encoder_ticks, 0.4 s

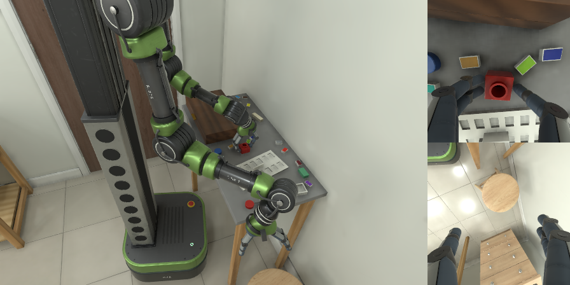R joints 31 3 85 -22 -108 -31, 399 -466 887, 20 -16 -97, 98 2 20, 126, tips 0 -75 146, 12 74 147, -12 74 147. L joints -33 -5 83 -36 -54 -116, 429 61 827, 0 0 -100, 96 27 0, 49, tips 0 34 145, 12 -33 147, -12 -33 147. Torso joints 795. Base. Camera 192 -831 1700, 7 73 -68, 100 -8 2
2405,2084,3020,1796,817,1690,126,0,-75,146,12,74,147,-12,74,147,1677,1992,2987,1635,1430,727,49,0,34,145,12,-33,147,-12,-33,147,795,0,0,2048

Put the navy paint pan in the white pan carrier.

2405,2084,3019,1796,817,1690,126,0,-75,146,12,74,147,-12,74,147,1681,1990,3060,1632,1317,767,48,0,33,145,12,-31,147,-12,-31,147,795,0,0,2048
